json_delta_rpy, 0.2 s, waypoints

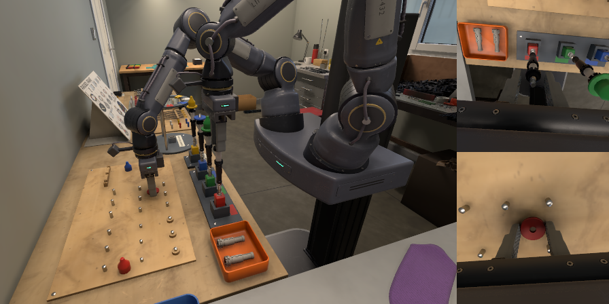R 547 -73 779, 0 0 -100, -1 -100 0, 37. L 378 94 983, 0 0 -100, -1 -100 0, 34. Base. Camera 531 612 1230, -29 -84 -45, -94 33 0

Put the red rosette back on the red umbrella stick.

{"right": {"position": {"x": -0.2, "y": 0.2, "z": 7.8}, "rotation": {"roll": 0.0, "pitch": -0.1, "yaw": 0.0}, "grip": 0.30}, "left": {"position": {"x": 1.3, "y": 0.6, "z": 25.0}}, "base": {"forward": 0.1, "left": 0.0, "turn_left": 0.0}}
